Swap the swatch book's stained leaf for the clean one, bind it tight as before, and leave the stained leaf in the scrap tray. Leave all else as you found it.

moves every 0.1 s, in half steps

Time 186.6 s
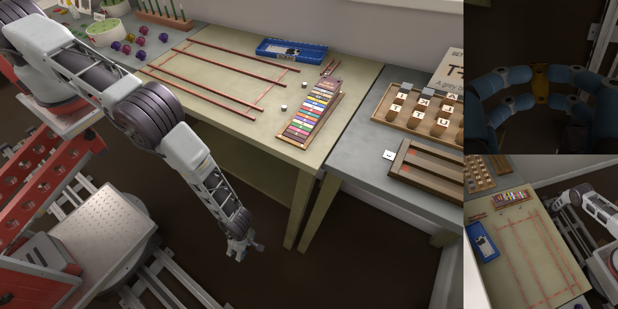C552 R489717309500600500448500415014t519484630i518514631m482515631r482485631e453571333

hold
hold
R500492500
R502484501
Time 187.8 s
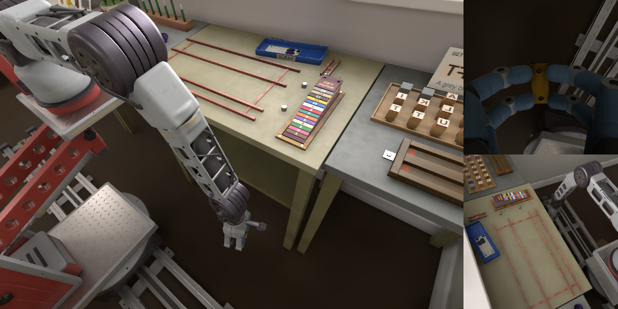C552 R488682310500600500474500404014t519484630i518514631m482515631r482485631e455537332

R497380505499464502500
R497378505501464503500
R498378503501464503500i500495498
R498378503502464501500
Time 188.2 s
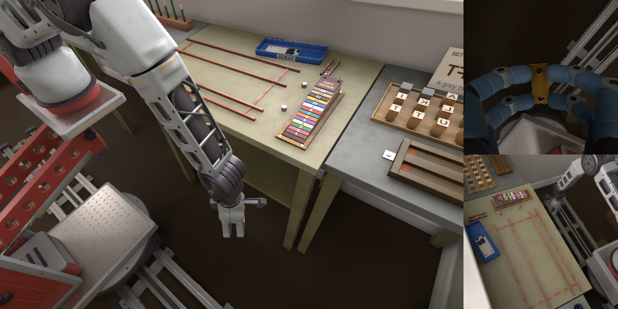C552 R488656311500600499500499400014t519484630i518514631m482515631r482485631e452513335

R498380503502464501500
R498380503500464500500
R498380503500466500500
R497378505499466502500
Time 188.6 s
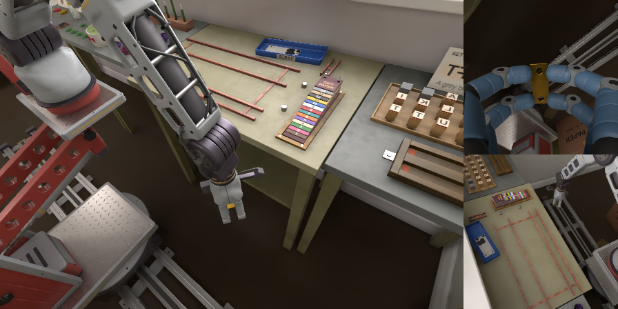C552 R487631312501600499525499403014t519484630i518514631m482515631r482485631e445492340

R498378503501464503500
R500380504502464501500
R500380504502464501500
R500382509500462500500
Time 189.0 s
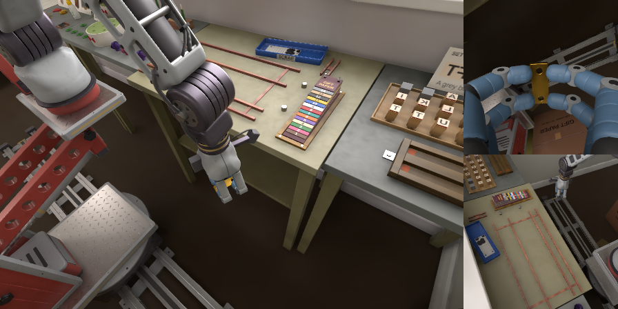C552 R487606314500600500550500413014t519484630i518514631m482515631r482485631e435476347

R504386518499460502500
R510392531499456502500
R518406549502452501500
R524422568502452501500
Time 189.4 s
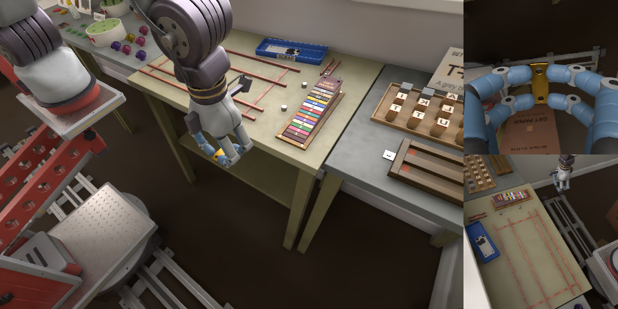C552 R488587320500600499572499431014t519484630i518514631m482515631r482485631e426464356

R530442590500454500500
R532456603500456500500t500502499
R527470611502460501500
R522480616501464503500
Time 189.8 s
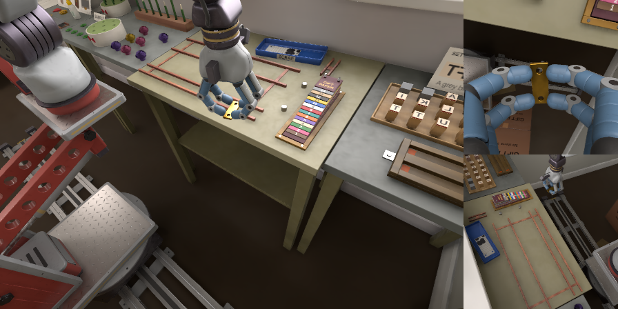C552 R494577340500600500590500457014t519484630i518514631m482515631r482485631e424458368

R519486618500468500500
R516490619500470500500
R507492619502470501500
R501496620502470501500i500495497
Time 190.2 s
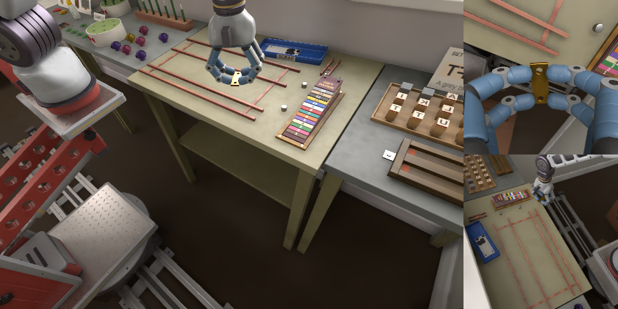C552 R497574368499600499598500481014t519484630i518514631m482515631r482485631e424456380

R494496621500470500500
R490498620500472500500
R485500620502472501500
R479502619502470501500
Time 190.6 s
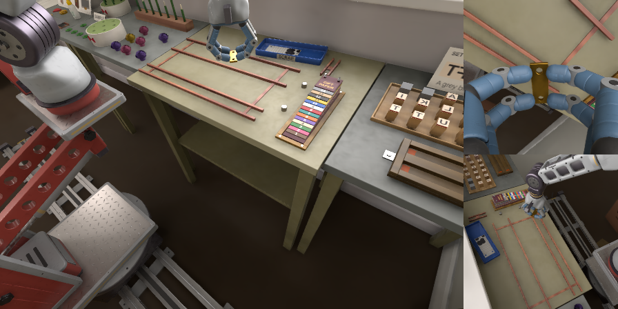C552 R495574393499600499600501502014t519484630i518514631m482515631r482485631e422454391

R473504618502470501500
R468506615502470501500
R461508614502468501500
R455508612503466499500
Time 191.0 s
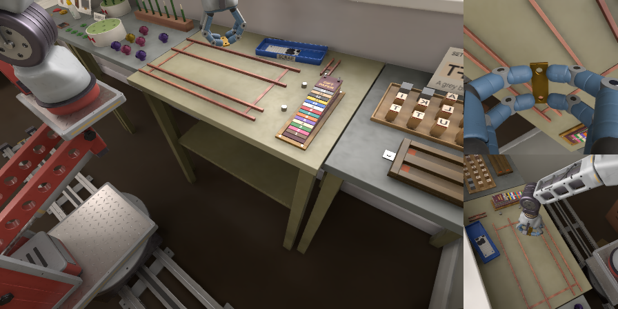C552 R489575414499600499598501521014t519484630i518514631m482515631r482485631e418452401

R449510607502466501500
R447512603502464501500
R445514593502464501500
R448514581502464501500
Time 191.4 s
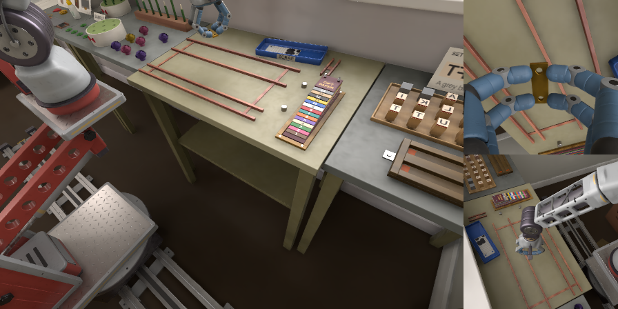C552 R476578437499600499588501548014t519484630i518514631m482515631r482485631e414451410

R454516566500464500500
R460516555500464500500
R467516543502464501500
R474516534502466501500
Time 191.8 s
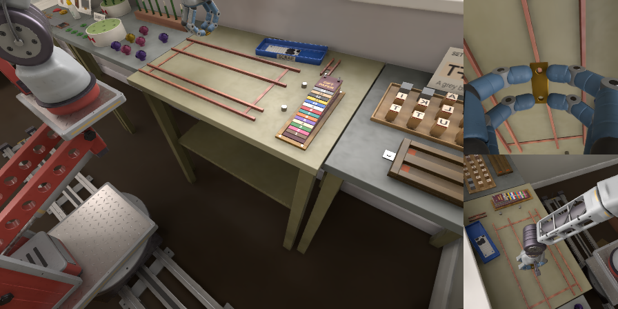C552 R468582448499600499572501569014t519484630i518514631m482515631r482485631e412452416

R483514522502472501500
R488510514502480501500
hold
R497500501500496500500
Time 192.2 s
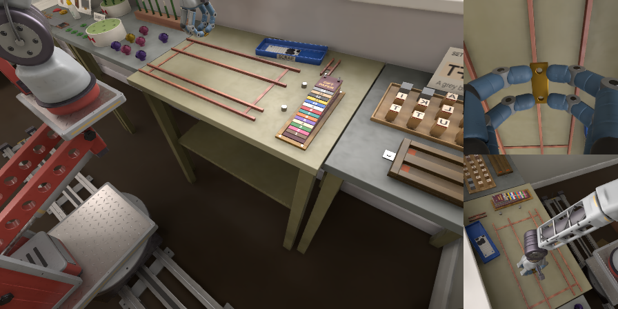C552 R466583451499600500563501578014t519484630i518514631m482515631r482485631e412452418

R500500500
hold
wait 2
B500498500
B500492500
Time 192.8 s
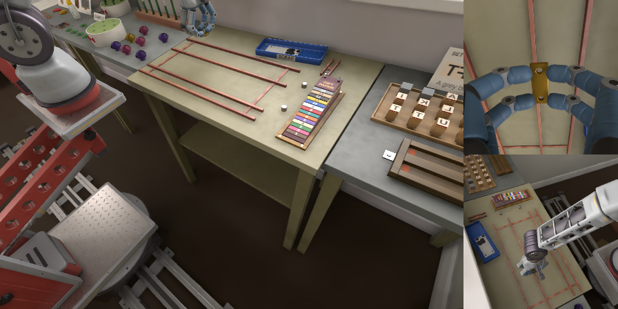C552 R466583451499600499563501578014t519484630i518514631m482515631r482485631e412452418

B500483500
B500474500
B500465500
B500457500
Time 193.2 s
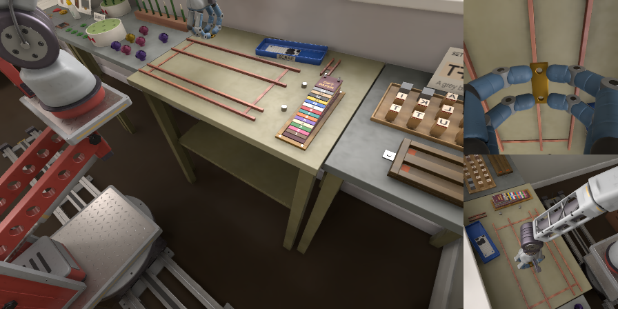C552 R474583445499600499563501578014t519484630i518514631m482515631r482485631e420452412

B500449500
B500442500
B500437501
B500433501
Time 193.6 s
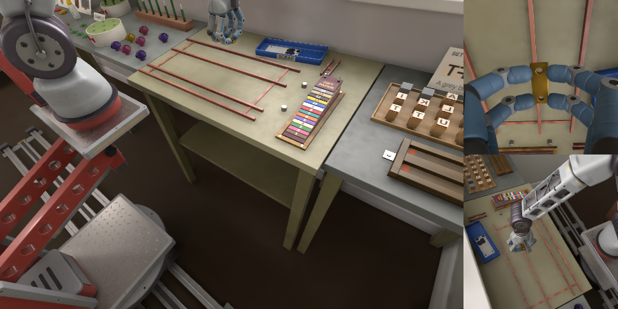C552 R492583431499600499563501578014t519484630i518514631m482515631r482485631e438452398

B500430500
B500428500
B500427500
B500427501
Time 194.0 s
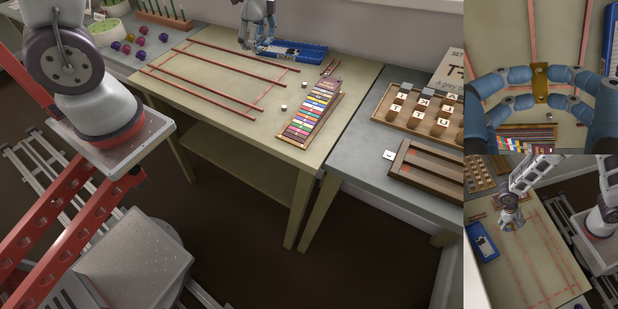C552 R516583413499600499563501578014t519484630i518514631m482515631r482485631e461452380

B500429500
B500432500
B500436500
B500440500
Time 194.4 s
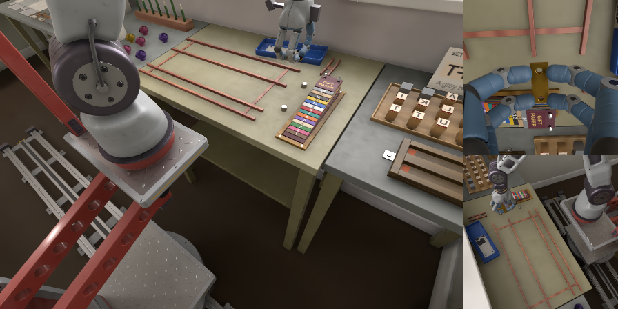C552 R536583397499600500563501578014t519484630i518514631m482515631r482485631e484452362

B499446500
B499453500
B500461501
B501470500
